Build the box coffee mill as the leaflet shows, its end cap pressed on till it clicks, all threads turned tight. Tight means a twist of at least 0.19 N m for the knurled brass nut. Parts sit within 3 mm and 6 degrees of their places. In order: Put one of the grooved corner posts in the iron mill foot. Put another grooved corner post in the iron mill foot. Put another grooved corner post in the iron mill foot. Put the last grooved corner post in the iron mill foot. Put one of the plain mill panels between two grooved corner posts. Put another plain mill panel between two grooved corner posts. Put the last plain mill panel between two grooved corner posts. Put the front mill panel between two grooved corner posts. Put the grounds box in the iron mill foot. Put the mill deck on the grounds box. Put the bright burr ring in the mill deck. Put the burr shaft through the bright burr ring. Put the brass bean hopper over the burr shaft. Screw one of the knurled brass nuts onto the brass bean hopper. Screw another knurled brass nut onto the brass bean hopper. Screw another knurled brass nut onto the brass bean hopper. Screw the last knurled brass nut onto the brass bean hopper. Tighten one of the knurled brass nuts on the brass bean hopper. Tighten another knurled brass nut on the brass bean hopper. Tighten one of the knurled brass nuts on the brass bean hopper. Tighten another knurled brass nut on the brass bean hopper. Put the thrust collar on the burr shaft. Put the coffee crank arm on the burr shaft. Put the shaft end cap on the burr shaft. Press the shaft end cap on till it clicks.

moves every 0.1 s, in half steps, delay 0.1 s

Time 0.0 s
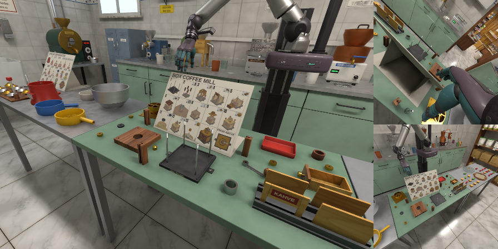C527 R503533480500600500465500406096t515488623i521606624m504606625r487607622l472604602e576423509

R502498501
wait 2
Re505504497
R504498499e509508497
R504496499e514512496
Re514514496
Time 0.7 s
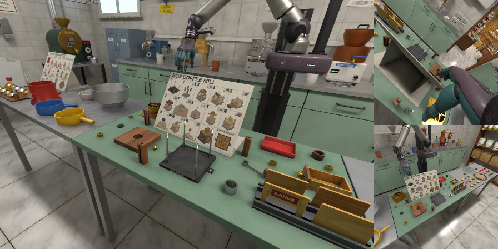C527 R503533479500600500465500406096t515488623i521606624m504606625r487607622l472604602e577424508

Re514518494
Re517520493
Re519524493
Re519526493
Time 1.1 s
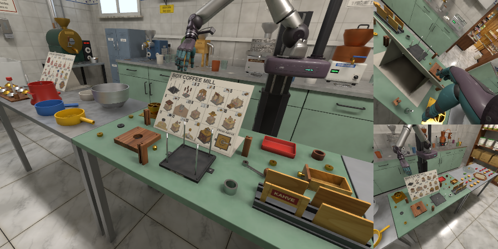C527 R503532479500600500465500406096t515488623i521606624m504606625r487607622l472604602e580427507

Re521528492
Re521530492
Re521532492
Re521534494
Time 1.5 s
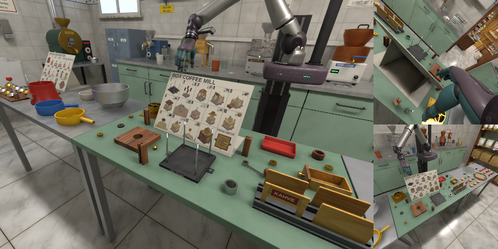C527 R503532479500600500465500406096t515488623i521606624m504606625r487607622l472604602e583433506

Re521536494
Re521536494
Re519536493
Re519536493
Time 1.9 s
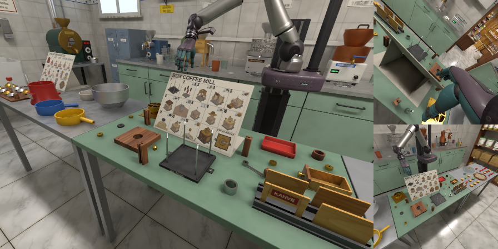C527 R503532479500600500465500406096t515488623i521606624m504606625r487607622l472604602e587439505

Re518538495
Re518540495
Re518540495
R502500501e516542495
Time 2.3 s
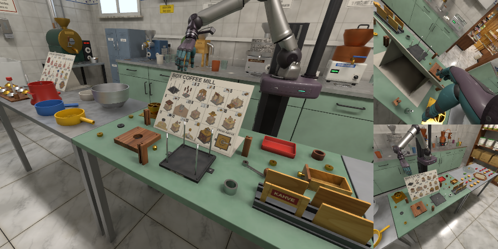C527 R503532479500600500465500406096t515488623i521606624m504606625r487607622l472604602e590445504

Re514540494
Re512536495
Re509530497
Re507522498
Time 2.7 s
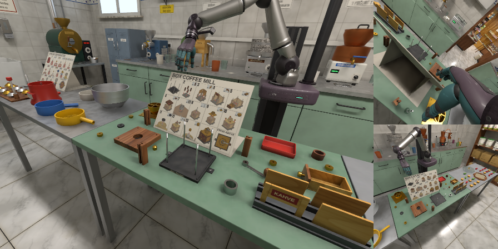C527 R503532479500600500465500406096t515488623i521606624m504606625r487607622l472604602e593452503

Re504518499
hold
hold
hold
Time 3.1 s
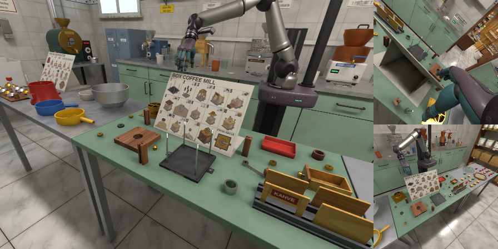C527 R503532479500600500465500406096t515488623i521606624m504606625r487607622l472604602e593454503

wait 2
Ri501500500r500494501l500499500
Ri502500500m501500500r500467498l502482507
Rm502500500r502438474l505451500
Ri502500500m502500500r502443453l507437475
Rr503467451l505454453
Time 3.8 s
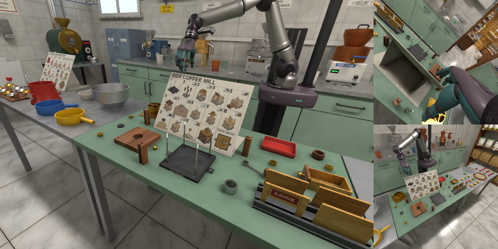C527 R503532479500600500465500406096t515488623i523605624m505606625r487558610l474571608e593454503

Rr502492471l503482460
Rl500499479
Rl501500496
R507498504500494500500t500510501i500486501m500489500r500501495l501500496
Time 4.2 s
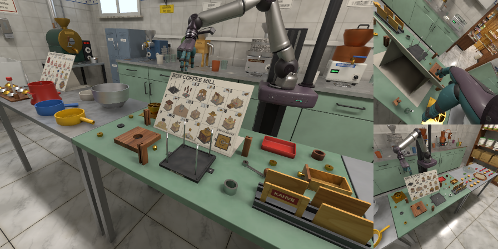C527 R503532479500600500465500406096t515488623i524605624m506606625r490539570l478538563e593454503

R517494514500484500500t500512501i500485501m500488500
R531498527500468500500t500512501i500487500m500488500l500501498
R549516537500452500500t500512500i500489500m500488500r500500499
R559542538500440500500t500513500i500488500m500488500
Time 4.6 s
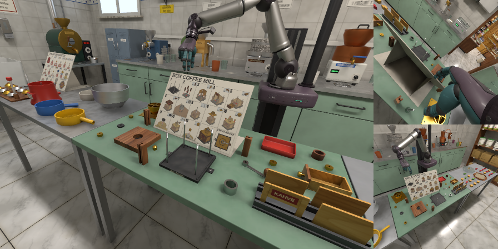C527 R506532482500600500476500403077t515500624i524590625m506594625r490540566l479539560e593454505

R559566525500432500500t500512500i500488500m500488500
R551584512500428500500t500512500i500489500m500488500
R540596498500426500500t500510500i500495500m500489500
R531602489501426498500t500503500i500496500m500495500
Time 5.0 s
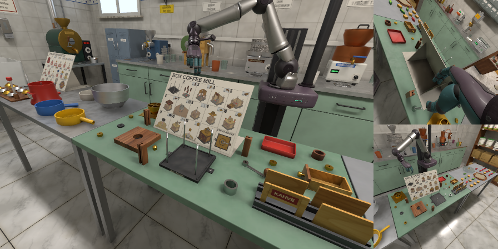C527 R516544486499600500517500401048t515515624i524576625m506579625r490540566l479539560e587459509

R520606483501428498500t500502500m500497500
R514606483500430500500
R509604486500434500500t500508499i499495499m500495499r500500499l500500499
R506594489500444500500t500502500i500498500m500498500r499500500
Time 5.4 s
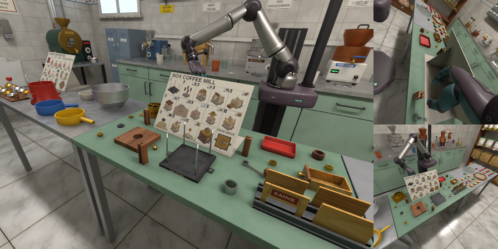C527 R519563484500600500557500418041t515518624i524573625m506574625r490540566l479539560e575469509

R504578493500460500500t501509499i500496500m500496499r500500498l500500498
R503556499500476500500t500498500i500503500m500502500r500500501l500500501
Rl500500501
R502510501i500503500r500500501
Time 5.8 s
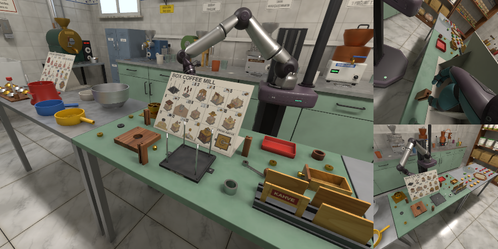C527 R519576483500600500575500434033t515523624i523571625m506572625r490540565l478539559e568476508

hold
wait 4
R504496501
hold
hold
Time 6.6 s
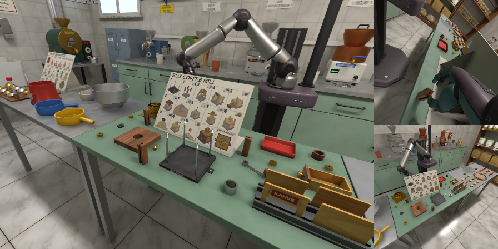C527 R520576483500600500575500434038t515520624i524573625m506573625r490540566l478539560e568476508

hold
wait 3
R500520500
R498540499
R498556499
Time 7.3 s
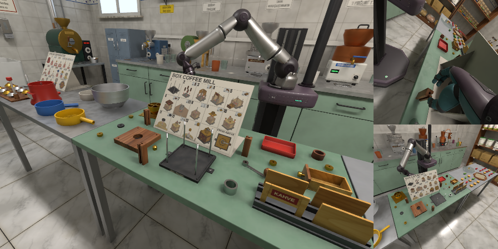C527 R519579483500600500575500434038t515520624i524573625m506573625r490540566l478539560e567477508

R500554500
R503536499
hold
hold
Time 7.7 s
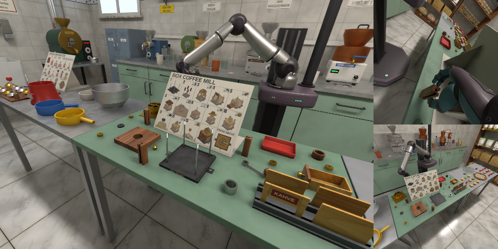C527 R519586483500600500575500434038t515520624i524573625m506573625r490540566l478539560e564481508

hold
hold
Rt500511500i500489500m500489500
Rt501509499i500496499m500497499r500500499l501500499
Rt500503500i500497500m500497500r499500500l501500500
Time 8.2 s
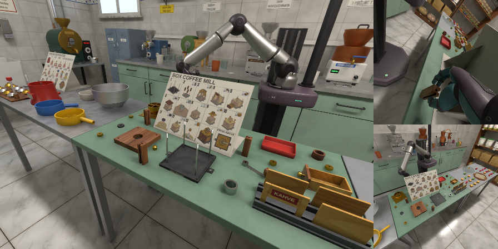C527 R519586483500600500575500434025t515527624i524567625m506567625r490540566l478539560e564481508

Rt500503500i500496500m500496500r500500501
Rt500501501i500497501m500497501r500500501
Ri500495500m500496500
Rt500502500i500498500
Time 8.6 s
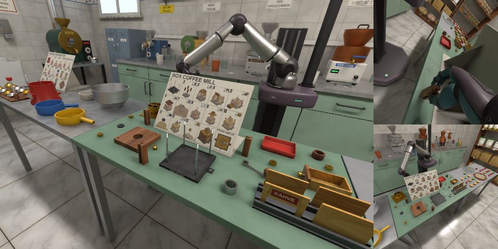C527 R519586483500600500575500434022t515528625i524565626m506565625r490540566l479539560e564481508

Rt501515495i499492497m500493497r500500498l500500498
Rt502526490i498488496m500488495r500500497l500500497
Ri498488495
R502486501500502500500t502523492i498487496m499488496r500500497l501500497
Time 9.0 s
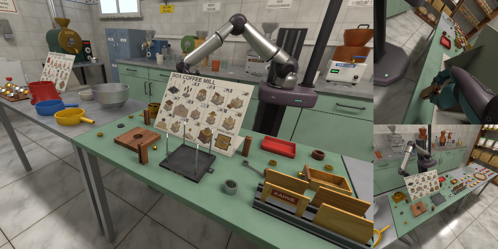C527 R519586483500600500575500434018t515531623i523563625m507564625r490540564l479539557e564481508

R502462501500504500500t502521492r500500497
R502438501500514500500t502521493i498488497m499489496l501501498
R502422501500528500500t502519494i499489497m500490496r500500497l500500498
R504414499500542500500t502517494i499490497m500492496l500500498
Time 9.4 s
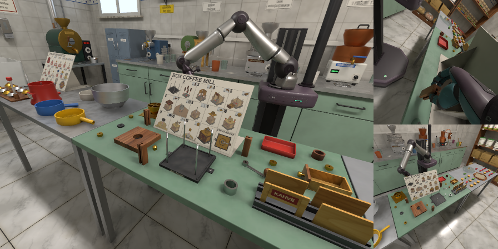C527 R519578483500600500570500429018t515530624i523563625m506563625r490540561l479540555e568476508

R504408499500550500500t502515495i499492497m500493497r500501497l500500498
R503394497500554500500t501514496i499493498r500501497l500501498
R504374495500558500500t501513496m500494498
R504358489500560500500r500501498l500501499
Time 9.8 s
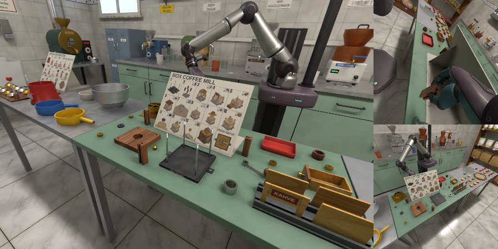C527 R519560482500600500544500410019t515530624i524563625m506563625r490541557l479540552e580465509

R505348483500560500500l500501499
R506348475498558499500
R508350469498556499500r499501499l500501499
R508356454500552500500
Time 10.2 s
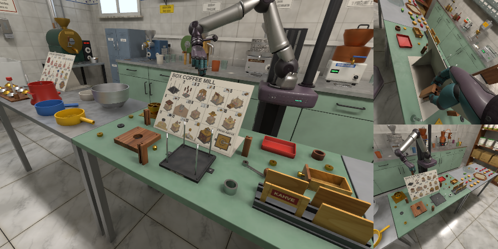C527 R520534478500600500510500400019t515530624i524563625m506563625r490542556l478541551e596453506

R508364435500548500500
R508382410500544500500
R507406387500540500500
R507436368500536500500
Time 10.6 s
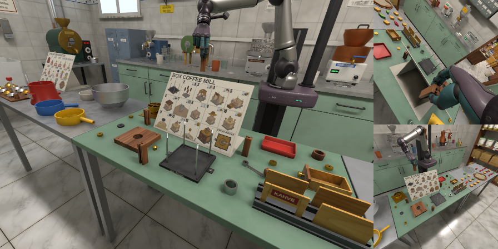C527 R521512464500600500482500402019t515530624i524563625m506563625r490542556l478542551e609447499

R504464356499532502500
R499486351499528502500
R497506350499524502500
R496520350500520500500
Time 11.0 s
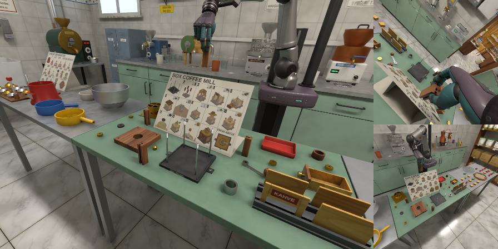C527 R521508439500600500465500406019t515530624i524563625m506564625r490542556l478542551e610446493

R493530351498518499500
R491536352497516501500
R487540355499512502500t502514496r500501500
R487544355499510502500
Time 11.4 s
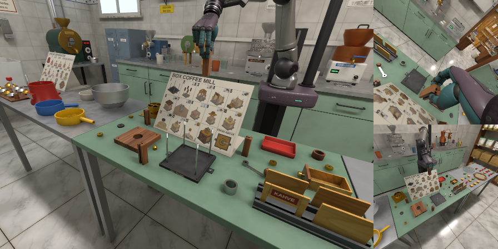C527 R519514413501600500456500410019t515530624i524563625m506564625r490542556l478542551e603450484

R485548357499510502500
R484554359499508502500
R484558360499506502500
R484564365
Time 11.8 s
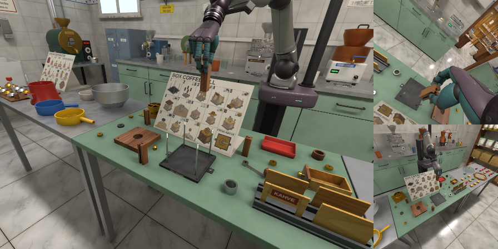C527 R516523387500600500451500413019t516530624i524563625m506563625r490543556l478542551e594458469

R483574371
R482588385499502502500
R484602405
R488604433
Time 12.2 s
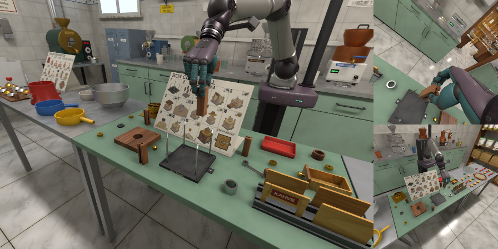C527 R513537366500600500450500413019t516530624i524563625m506563625r490543556l478542551e586472454

R493592464
R495566488
R498534499
R501512503500500500500
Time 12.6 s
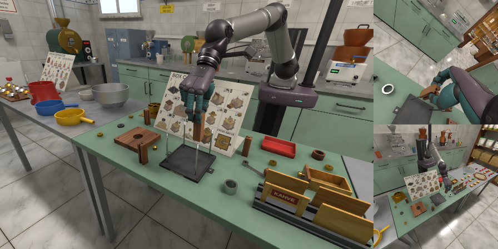C527 R512550361500600500450500413019t516530624i524563625m506563625r490543556l478542551e583479449

hold
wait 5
R501498504
hold
hold
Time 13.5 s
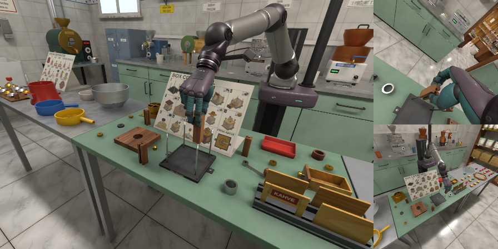C527 R512550361500600500450500413019t516530624i524563625m506563625r490543556l478542551e583479449

hold
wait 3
R503502503497500503500
R505508504494502504500
R505510504492502504500
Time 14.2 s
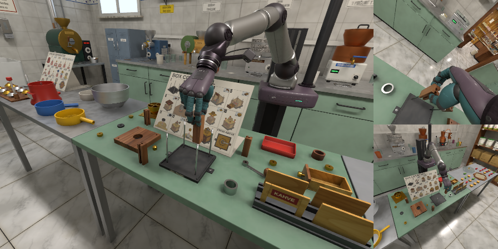C527 R512551361499600499450498414019t516530624i524563625m506563625r490543556l478542551e583478450

R505510504
R504512501
R502512501
R502508501
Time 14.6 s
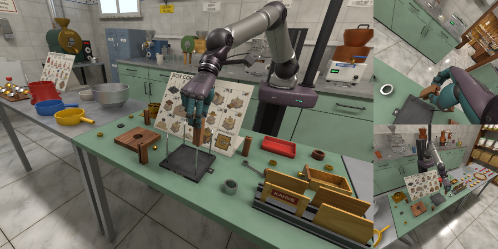C527 R512553361498600496449496414019t516530624i524563625m506563625r490543556l478542551e583477450

hold
hold
hold
R501522503
R501546503
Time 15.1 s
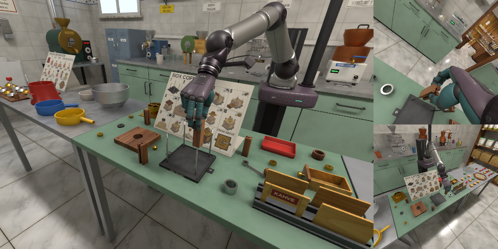C527 R512554361498600496449496414019t516530624i524563625m506563625r490543556l478542551e583478450

R501574503
R502584501
R502588501
R501584503
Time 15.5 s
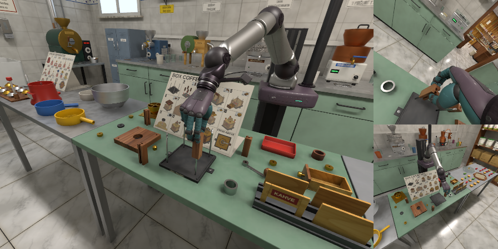C527 R512568361498600497449496414019t516530624i524563625m506563625r490543556l478542551e580483448

R501572503502500501500
R501556503504500501500
R501540503506500502500
R501532503
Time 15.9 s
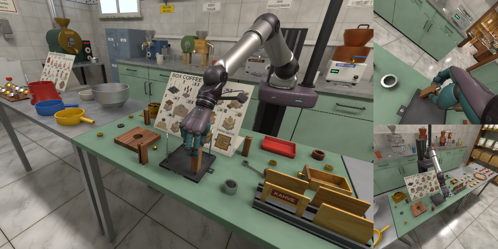C527 R512580361498600499449498414019t516530624i524563625m506563625r490543556l478542551e578488446

R502522501500500500500
R502518501494500500500
hold
hold
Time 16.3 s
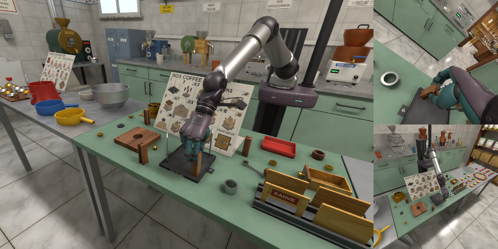C527 R512584361498600497449496414019t516530624i524563625m506563625r490543556l478542551e576490446

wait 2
Rt500507499i499496499m500497499
Rt501500500i500500501m500499500
Rt500498500i500502500m500502500
Rt500496500i500504500m500504500
hold
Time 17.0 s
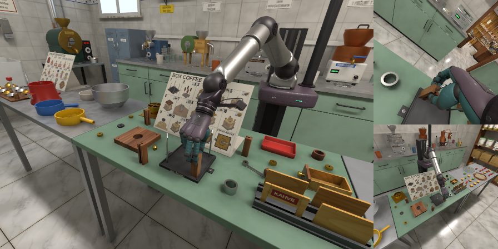C527 R512584361498600497449496414023t516527624i524565626m507565625r490543556l478542551e576490446

hold
Ri500502500m500502500r500498503l500498504
Rr500498506l500499503
Rr500499504l501498506
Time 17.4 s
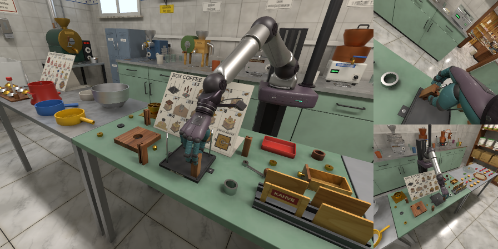C527 R512584361498600497449496414028t515525624i524568626m507568625r490541559l478540553e576490446

Rr500500503l501500503
Rr500500502l500500503
Rl500500502
Rr500500502
Rr500500502
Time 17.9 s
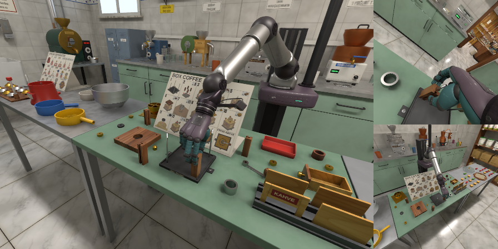C527 R512584361498600496449496414029t515525624i524569626m507569625r490541563l478540558e576490446

R501486503r500500502l501500501
R501460503r500500502
R501428503
R501400503r500499501l500499501
R502394501r500499501
